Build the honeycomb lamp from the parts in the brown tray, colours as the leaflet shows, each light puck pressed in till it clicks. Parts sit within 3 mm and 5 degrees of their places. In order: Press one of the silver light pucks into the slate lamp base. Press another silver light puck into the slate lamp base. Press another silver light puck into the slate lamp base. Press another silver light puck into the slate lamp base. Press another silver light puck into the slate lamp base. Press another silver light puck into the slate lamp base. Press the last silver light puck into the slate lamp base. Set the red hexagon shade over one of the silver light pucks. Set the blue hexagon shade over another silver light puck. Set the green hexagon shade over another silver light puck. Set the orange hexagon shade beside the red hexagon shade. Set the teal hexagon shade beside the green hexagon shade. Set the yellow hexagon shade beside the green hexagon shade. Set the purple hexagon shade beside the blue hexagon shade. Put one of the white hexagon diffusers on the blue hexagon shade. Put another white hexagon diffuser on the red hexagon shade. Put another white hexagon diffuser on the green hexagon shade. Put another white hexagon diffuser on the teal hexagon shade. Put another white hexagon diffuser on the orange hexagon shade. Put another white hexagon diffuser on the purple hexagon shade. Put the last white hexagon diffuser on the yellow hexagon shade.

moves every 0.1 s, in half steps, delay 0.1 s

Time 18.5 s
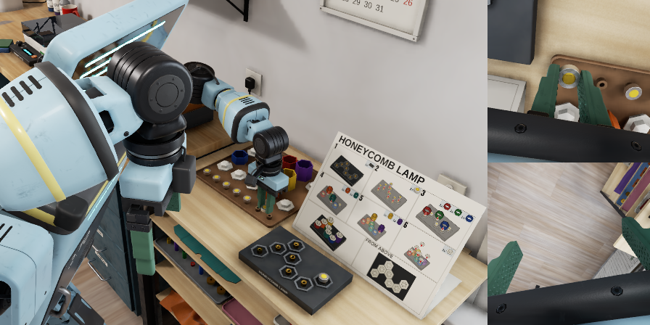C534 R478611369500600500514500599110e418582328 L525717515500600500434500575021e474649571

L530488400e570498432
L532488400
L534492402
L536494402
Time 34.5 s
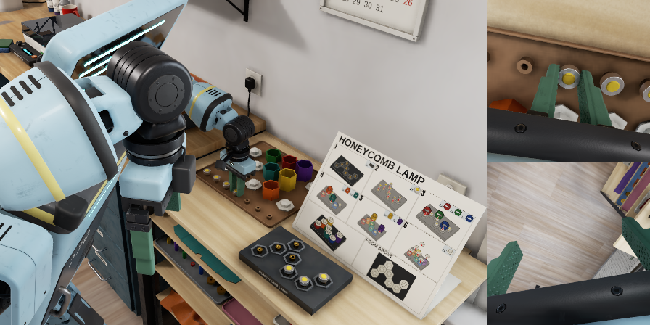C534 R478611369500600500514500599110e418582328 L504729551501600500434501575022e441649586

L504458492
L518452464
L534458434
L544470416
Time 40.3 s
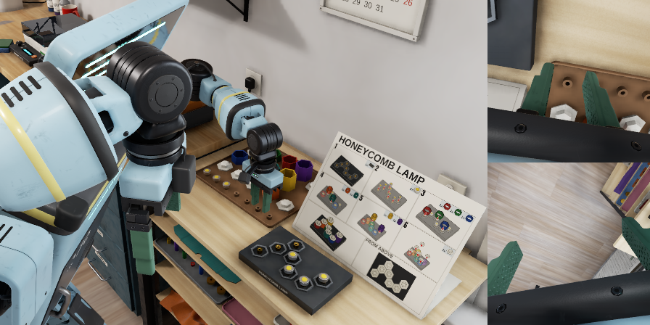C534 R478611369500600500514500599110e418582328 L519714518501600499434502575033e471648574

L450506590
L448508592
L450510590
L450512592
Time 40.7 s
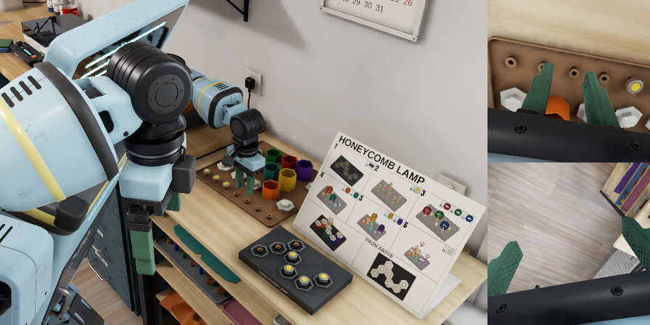C534 R478611369500600500514500599110e418582328 L508716538501600499434501575033e450648584

L452514588
L456518582
L468520562
L480520540
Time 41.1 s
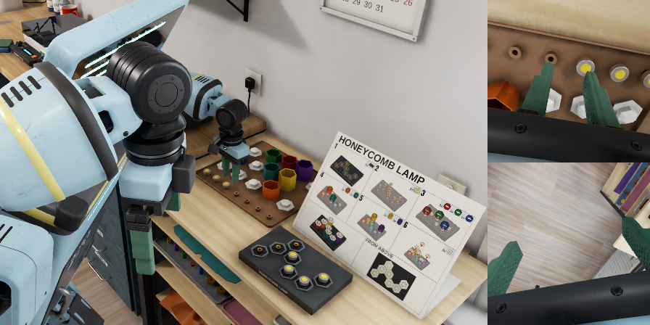C534 R478611369500600500514500599110e418582328 L498719556501600500434501575033e431648588

L490514518
hold
hold
hold
L500516498
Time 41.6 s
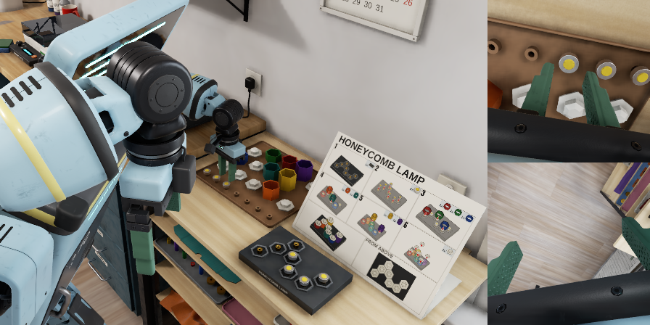C534 R478611369500600500514500599110e418582328 L496721560501600500434501575033e427647588

L498530498
L498534498
L500530500
L500520500
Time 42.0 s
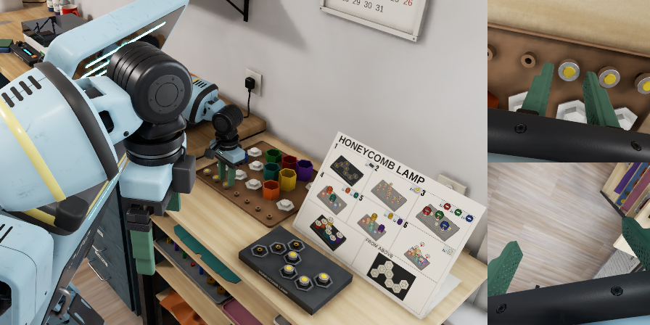C534 R478611369500600500514500599110e418582328 L496726559501600500434501575033e428647588

L500510500
hold
hold
L500500500500500500467
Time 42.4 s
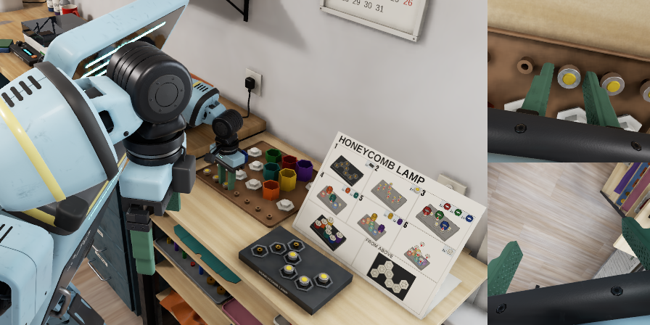C534 R478611369500600500514500599110e418582328 L496729559501600500434501575033e429647588

hold
hold
hold
L500496500
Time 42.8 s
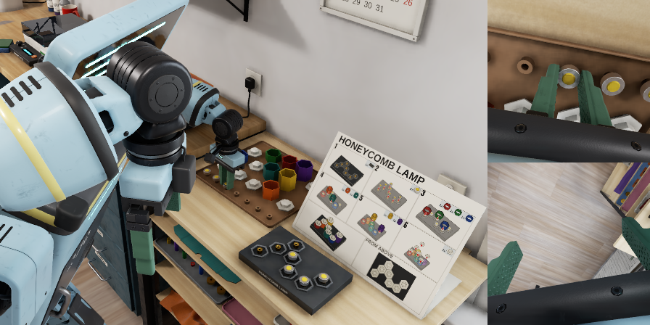C534 R478611369500600500514500599110e418582328 L496729559501600500434501575022e429647588

L500476500e492504502
L504456492e492506502
L524452466
L544460436
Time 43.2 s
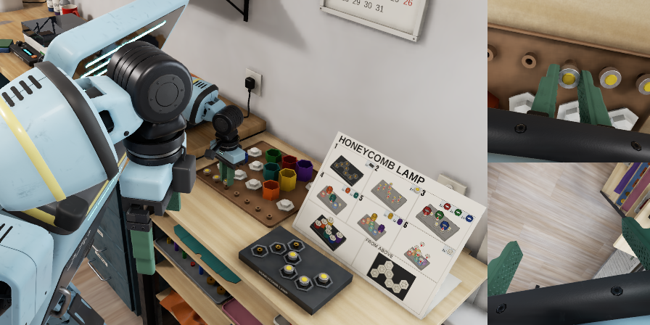C534 R478611369500600500514500599110e418582328 L496724559501600500434501575021e428648588

L558470416
L562478412
L562484414
L560486412
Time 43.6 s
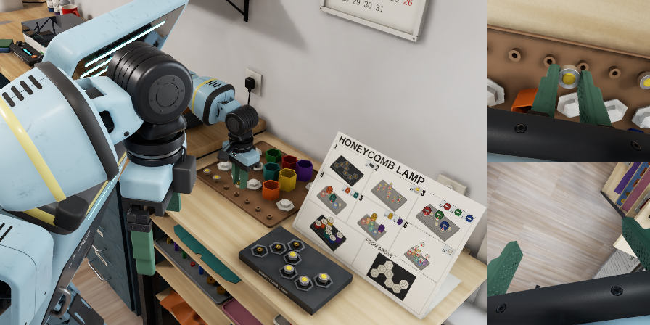C534 R478612369500600500514500599110e418582328 L508717543501600500434501575021e445648585

L560488412
L562490410e598494450
L564492410
L564492412
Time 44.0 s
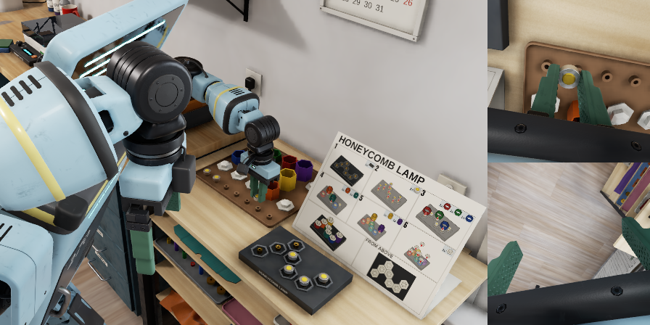C534 R478612369500600500514500599110e418582328 L523714521501600500434501575021e472647573

L560494412
L560498412
L560504414
L556508420e562500424
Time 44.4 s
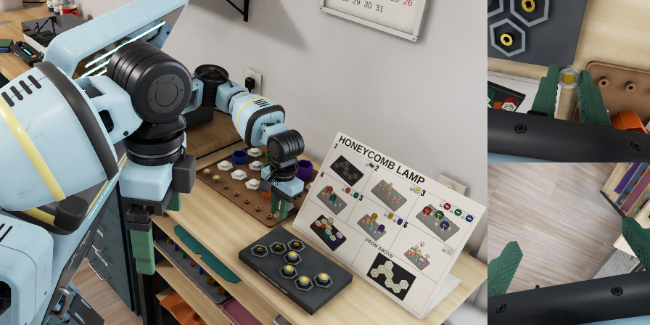C534 R478611369500600500514500599110e418582328 L535714504501600500434501575021e485648562

L544512438
L528514460
L512512482
L504504496
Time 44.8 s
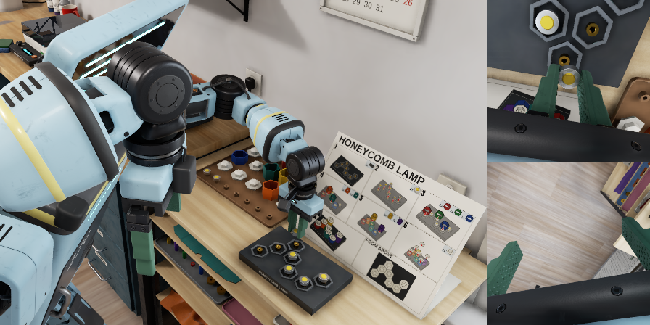C534 R478612369500600500514500599110e418582328 L544716490501600500434501575021e495649549

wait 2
L500500500
hold
L500504500
L500510500
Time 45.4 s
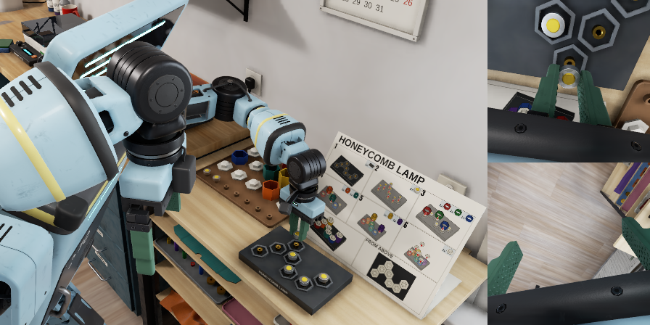C534 R478611369500600500514500599110e418582328 L545717490501600499434501575021e495649548

L500516502
L500520502
L500520500
L502516500
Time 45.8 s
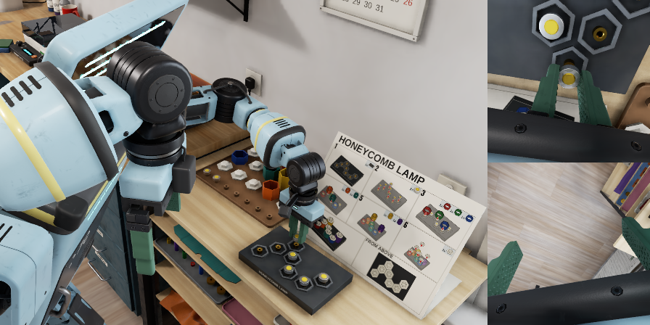C534 R478611369500600500514500599110e418582328 L545720490501600499434501575021e495651548

L502514500
L500518500
L500526500
L500530500
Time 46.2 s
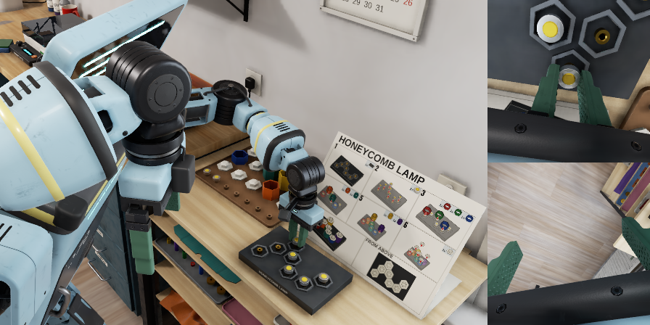C534 R478611369500600500514500599110e418582328 L545724490501600500434501575021e495653547

L500528500
hold
L500522500
L500506500
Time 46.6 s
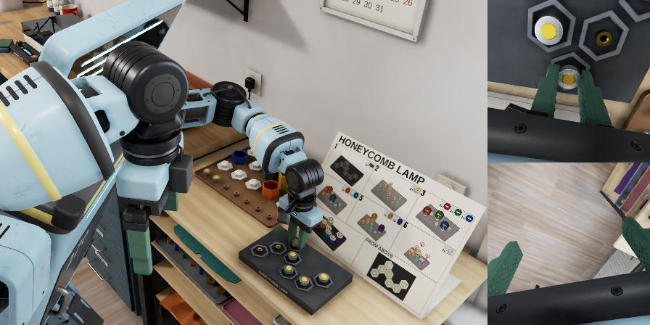C534 R477611369500600500514500599110e418582328 L545724490502600500434501575022e495653547

L500500500
hold
hold
hold
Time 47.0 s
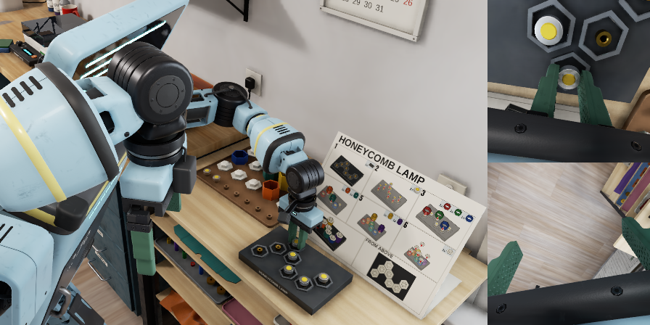C534 R478612369500600500514500599110e418582328 L545724490501600500434501575022e495653548

hold
L500498500500500502511
hold
hold
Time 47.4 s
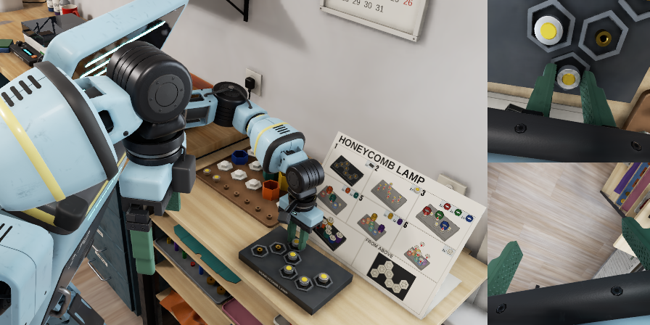C534 R478611369500600500514500599110e418582328 L545724490501600499434501575033e495653547

hold
L500488500
L500466500e500478502
L484456518
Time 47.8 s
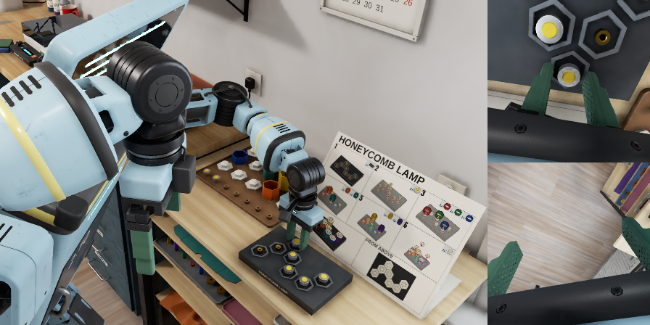C534 R478611369500600500514500599110e418582328 L545722490500600499434501575033e495653547

L456464550
L436478574
L432486582
L432494582
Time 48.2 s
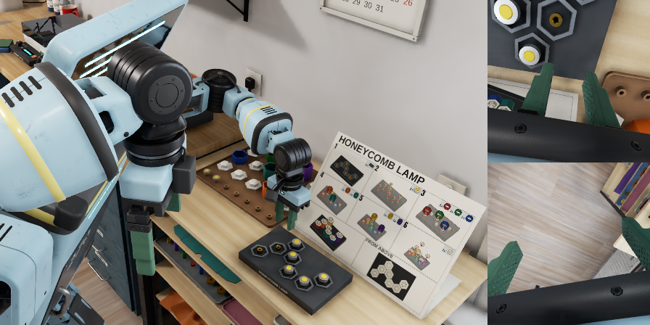C534 R478611369500600500514500599110e418582328 L535715501501600499434501575033e488648558

L432498584
L434498584
L434500586
L436502586
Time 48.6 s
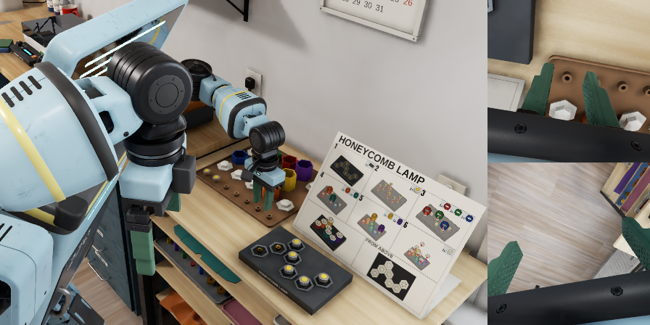C534 R478611369500600500514500599110e418582328 L519714522501600499434501575033e465648577

L438504588
L438506588
L438506586
L440508588
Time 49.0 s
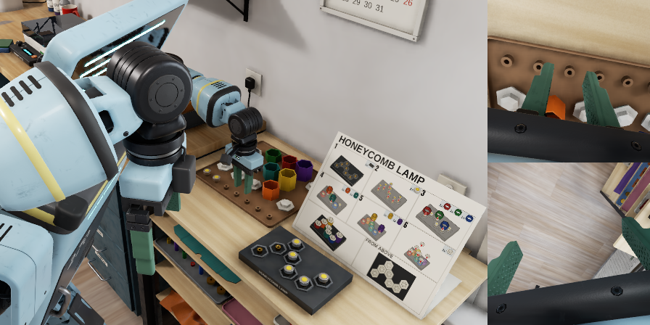C534 R478611369500600500514500599110e418582328 L507715539501600500434501575033e449648584

L442510590e398500518
L444514590e404504510
L448516586e414504502
L456518576e432502498
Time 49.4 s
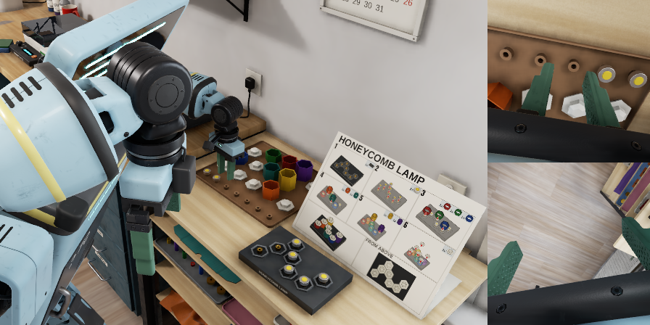C534 R478611369500600500514500599110e418583328 L494717558501600499434501575033e427648588

L468524554e454500498
L484518528
L494510512
hold
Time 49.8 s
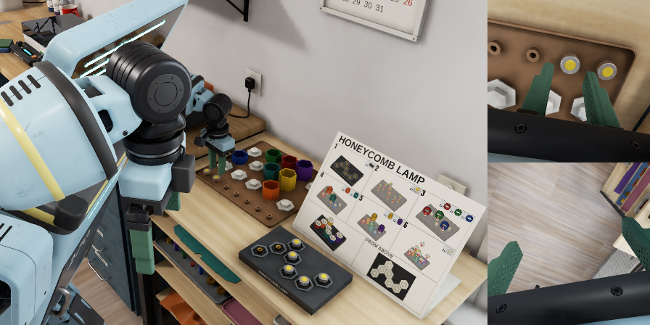C534 R478611369500600500514500599110e418582328 L488721568501600500434501575033e416648588

hold
hold
L500514498
L498528498
L498534498
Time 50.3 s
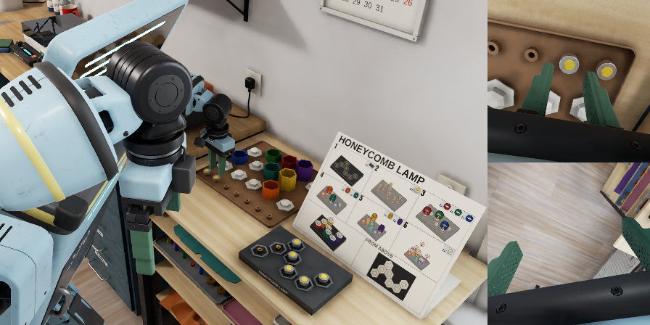C534 R478611369500600500514500599110e418582328 L488722568500600500434500575033e416648588

L500530500
L500520500
L500510500
hold
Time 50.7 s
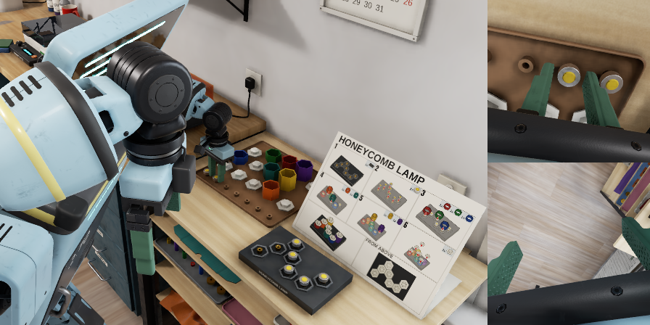C534 R478611369500600500514500599110e418582328 L488728568500600500434500575033e418648588

hold
L500500500500500500467
hold
hold
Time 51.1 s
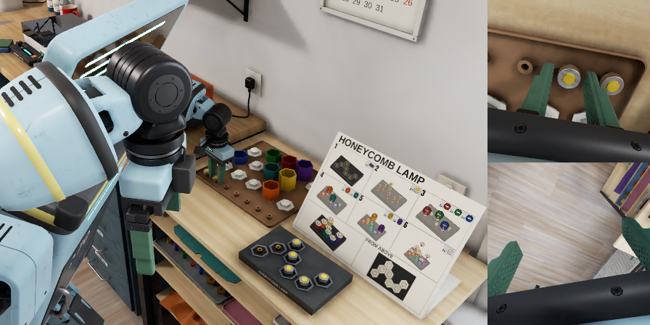C534 R478611369500600500514500599110e418582328 L488729568500600500434500575023e418648588

hold
L500496500
L500478500
L504458494
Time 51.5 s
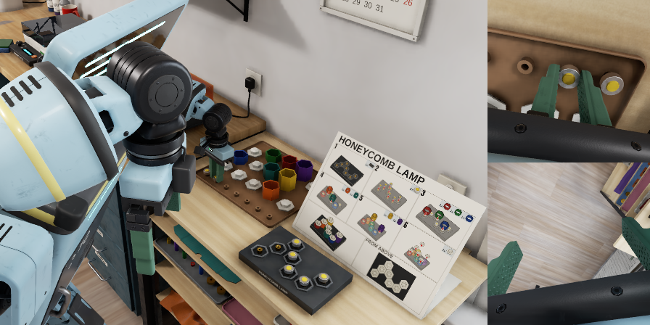C534 R478611369500600500514500599110e418582328 L488728568500600500434500575021e418647588

L520454466
L536462434
L546472416
L548478412
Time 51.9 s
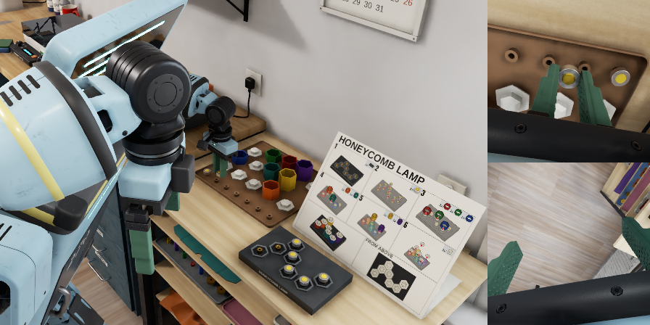C534 R478611369500600500514500599110e418582328 L492720560501600500434500575021e422647588

L550482410
L550486408
L548490408
L550490408
